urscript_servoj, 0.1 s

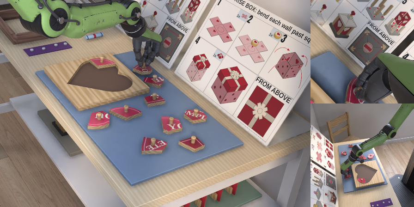R joints 27 6 55 -46 8, 633 -222 47, 0 0 -100, 99 -16 0, 4, tips 15 37 125, 24 56 126, 7 56 126, -10 41 61. Torso joints 831. Base. Camera -519 -1012 795, 71 45 -54, 58 -81 9
servoj([0.4734, 0.0963, 0.9685, -0.8016, 0.1417])
rq_move(244)
set_thumb([0.015, 0.037, 0.125])
set_index([0.024, 0.056, 0.126])
set_middle([0.007, 0.056, 0.126])
set_ring([-0.010, 0.041, 0.061])
set_torso([0.831])
set_base([0.000, 0.000, 0.0000])

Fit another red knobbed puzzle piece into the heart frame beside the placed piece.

servoj([0.3991, 0.0890, 1.2032, -0.9594, 0.1470])
rq_move(255)
set_thumb([0.015, 0.042, 0.123])
set_index([0.023, 0.053, 0.124])
set_middle([0.006, 0.055, 0.124])
